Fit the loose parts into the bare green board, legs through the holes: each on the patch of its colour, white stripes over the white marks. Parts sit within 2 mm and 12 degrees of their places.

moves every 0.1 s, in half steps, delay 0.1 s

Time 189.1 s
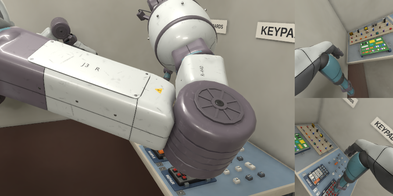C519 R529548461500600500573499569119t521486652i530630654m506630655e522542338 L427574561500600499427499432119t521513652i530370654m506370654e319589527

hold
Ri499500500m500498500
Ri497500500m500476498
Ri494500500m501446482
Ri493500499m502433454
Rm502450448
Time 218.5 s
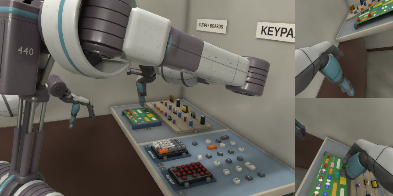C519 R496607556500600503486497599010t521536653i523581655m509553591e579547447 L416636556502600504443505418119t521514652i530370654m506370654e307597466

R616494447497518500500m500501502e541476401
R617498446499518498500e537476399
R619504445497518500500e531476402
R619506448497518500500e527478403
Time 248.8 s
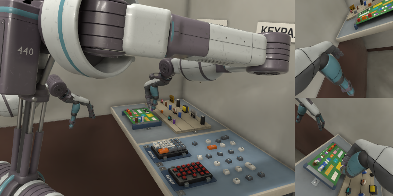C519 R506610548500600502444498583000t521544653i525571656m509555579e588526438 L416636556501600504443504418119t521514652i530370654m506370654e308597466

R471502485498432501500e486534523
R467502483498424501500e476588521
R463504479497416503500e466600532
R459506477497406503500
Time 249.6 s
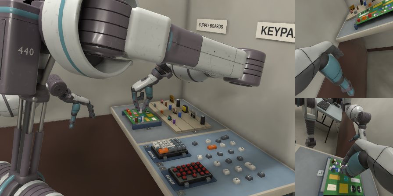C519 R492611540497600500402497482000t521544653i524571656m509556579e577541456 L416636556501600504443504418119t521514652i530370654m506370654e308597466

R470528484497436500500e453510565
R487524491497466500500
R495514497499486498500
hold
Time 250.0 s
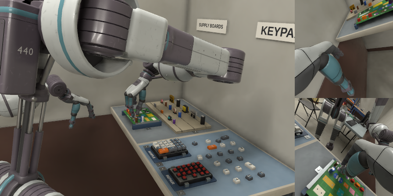C519 R486615537497600498421497439000t521544653i524571656m509556579e568543468 L416636556502600504443505418119t521514652i530370654m506370654e308597466

hold
hold
R500504500
R503508500
R502508499t503510497
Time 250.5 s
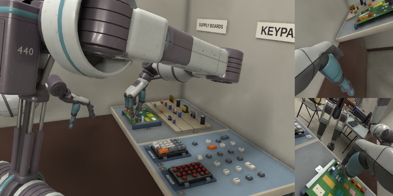C519 R486616537498600498422497438000t521544653i524571656m509556579e567543469 L416636556502600505443505418119t521514652i530370654m506370654e308597466

R502506499
R500506500
R500506500
R500504500
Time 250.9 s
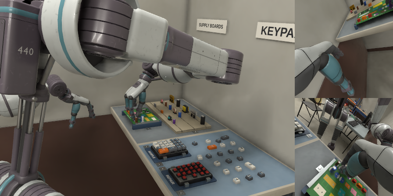C519 R486618537498600498422497438000t522544653i524571656m509556579e567544469 L416636556502600504443505418119t521514652i530370654m506370654e308597466

hold
hold
hold
R500504500t501505499i501494498
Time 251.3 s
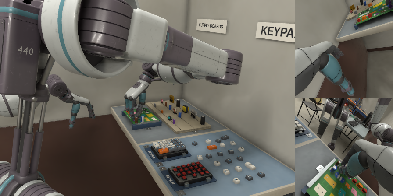C519 R486618537498600498422497438000t522544653i524571656m509556579e567544469 L416636556502600504443505418119t521514652i530370654m506370654e308597466

R500506500t501500500i500499500
Rt500499500i500501500
hold
Rt500499500i500501500
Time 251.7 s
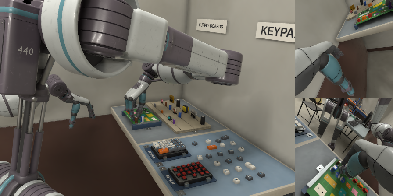C519 R486619537498600498422497438001t522542654i524572656m509556579e567545469 L416636556502600504443505418119t521514652i530370654m506370654e308597466

Ri500501500
Rt500495499i499505499m500500501
Ri499506499m500500502
Rt500497500i500504500m500499509
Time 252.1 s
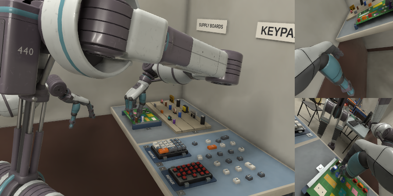C519 R486619537498600498422497438005t522540653i524574655m509556579e567545469 L416636556502600504443505418119t521514652i530370654m506370654e308597466

R500498500i500502500m500499506
R504482502t500497501i500503500m500499509
R512464505500506500500t500498500m500500507
R544456517500520500500e527472476
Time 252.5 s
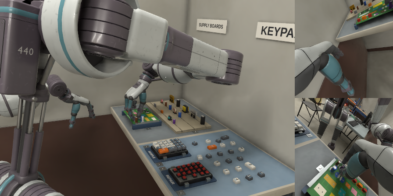C519 R486617537498600498421497438009t522537654i524579655m509554588e567544469 L416636556502600504443505418119t521514652i530370654m506370654e308597466

R579462527500536500500e540472458
R608470536502548499500e545476445
R619480540502552499500e543484442
R620492541502554499500e537488445
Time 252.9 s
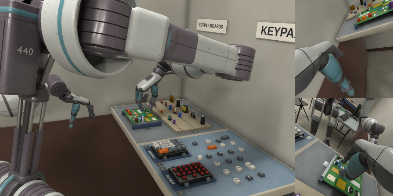C519 R502609543498600499408498460011t522536653i523581655m509554592e573539462 L416636556502600504443505418119t521514652i530370654m506370654e307596466

R619498543500556497500e532490448
R618502541500556497500e526492454
R615508541500554497500e521496460
R602514536502546499500e515500468
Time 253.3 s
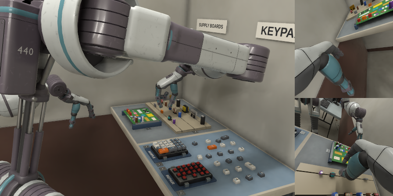C519 R526609551499600499400499498011t522536653i523581655m509554592e580537452 L416636556502600504443505418119t521514652i530370654m506370654e308597466

R587522530503538497500e510504478
R558526521503526497500
R533528514500516497500
R512520505
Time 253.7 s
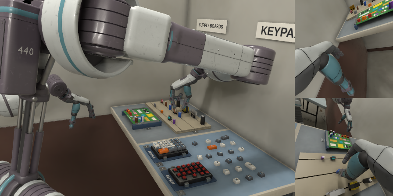C519 R542613557499600500402500522011t522536653i523581655m509554592e582538447 L416636556502600505443505418119t521514652i530370654m506370654e308597466

R503508503502502499500
hold
R499502498
hold
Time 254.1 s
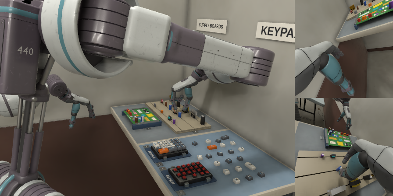C519 R543615558500600500403500524011t522536653i523581655m509554592e582539447 L416636556502600505443505418119t521514652i530370654m506370654e308597466

hold
R502508499
R500518497
R500524497
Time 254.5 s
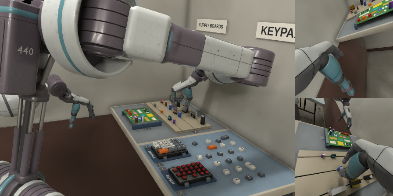C519 R543616557500600500403500523011t522536653i523581655m509554592e582539447 L416636556502600505443505418119t521514652i530370654m506370654e308597466

R500522500
R501516502
R500512500
hold
